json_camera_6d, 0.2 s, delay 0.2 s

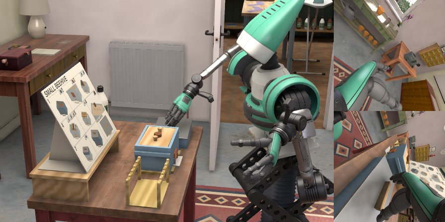R 30 49 2307, -57 73 37, -14 35 -93, 96, tips 15 -13 123, 21 107 124, 4 107 125, -12 108 121, -28 102 104. L 207 133 1381, -98 21 -7, -20 -69 70, 96, tips 15 12 123, 21 -106 124, 4 -106 125, -13 -107 122, -28 -104 102. Base. Camera 952, 0 -93 -36
{"right": {"position": [0.030, 0.049, 2.307], "rotation": [0.808, 0.581, 0.095, -0.143, 0.350, -0.926], "gripper": 0.096, "thumb": [0.015, -0.013, 0.123], "index": [0.021, 0.107, 0.124], "middle": [0.004, 0.107, 0.125], "ring": [-0.012, 0.108, 0.121], "little": [-0.028, 0.102, 0.104]}, "left": {"position": [0.207, 0.133, 1.381], "rotation": [-0.096, -0.695, -0.712, -0.198, -0.688, 0.698], "gripper": 0.096, "thumb": [0.015, 0.012, 0.123], "index": [0.021, -0.106, 0.124], "middle": [0.004, -0.106, 0.125], "ring": [-0.013, -0.107, 0.122], "little": [-0.028, -0.104, 0.102]}, "base": [0.000, 0.000, 0.000]}

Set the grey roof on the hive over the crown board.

{"right": {"position": [0.030, 0.063, 2.313], "rotation": [0.808, 0.581, 0.096, -0.142, 0.351, -0.926], "gripper": 0.096, "thumb": [0.015, -0.013, 0.123], "index": [0.021, 0.107, 0.124], "middle": [0.004, 0.107, 0.125], "ring": [-0.012, 0.109, 0.121], "little": [-0.028, 0.105, 0.101]}, "left": {"position": [0.207, 0.133, 1.381], "rotation": [-0.096, -0.695, -0.712, -0.198, -0.688, 0.698], "gripper": 0.096, "thumb": [0.015, 0.012, 0.123], "index": [0.021, -0.106, 0.124], "middle": [0.004, -0.106, 0.125], "ring": [-0.013, -0.107, 0.122], "little": [-0.028, -0.104, 0.102]}, "base": [0.000, 0.000, 0.000]}
